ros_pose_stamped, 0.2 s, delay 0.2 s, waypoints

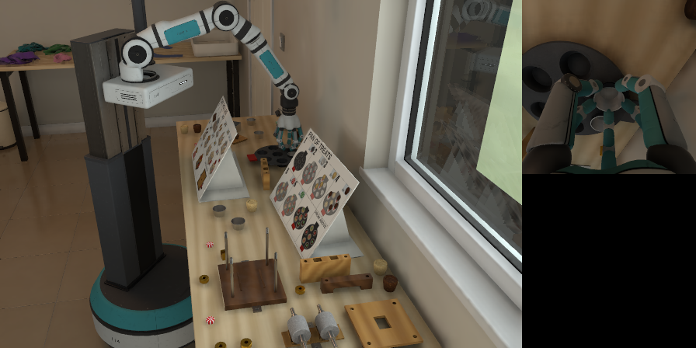R 540 364 892, 0 0 -100, 100 -3 0, 43, tips 0 -29 146, 28 -10 146, 17 24 146, -17 23 146, -28 -10 146. Base. Camera 1280 -1492 1773, -38 80 -46, 91 42 0
pose: {position: {x: 0.5397, y: 0.3635, z: 0.8916}, orientation: {x: -0.718, y: -0.696, z: 0.000, w: 0.001}}
gripper: {position: 0.0426}
thumb: {thumb_x: 0.0000, thumb_y: -0.0295, thumb_z: 0.1461}
index: {index_x: 0.0283, index_y: -0.0098, index_z: 0.1461}
middle: {middle_x: 0.0172, middle_y: 0.0236, middle_z: 0.1462}
ring: {ring_x: -0.0175, ring_y: 0.0233, ring_z: 0.1461}
little: {little_x: -0.0280, little_y: -0.0096, little_z: 0.1463}
base: {forward: 0.0000, left: 0.0000, turn_left: 0.000}

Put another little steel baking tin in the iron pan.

pose: {position: {x: 0.5402, y: 0.3640, z: 0.8877}, orientation: {x: -0.718, y: -0.696, z: -0.002, w: 0.001}}
gripper: {position: 0.0463}
thumb: {thumb_x: 0.0000, thumb_y: -0.0313, thumb_z: 0.1462}
index: {index_x: 0.0302, index_y: -0.0099, index_z: 0.1463}
middle: {middle_x: 0.0184, middle_y: 0.0252, middle_z: 0.1466}
ring: {ring_x: -0.0187, ring_y: 0.0249, ring_z: 0.1465}
little: {little_x: -0.0300, little_y: -0.0098, little_z: 0.1466}
base: {forward: -0.0004, left: -0.0003, turn_left: 0.000}
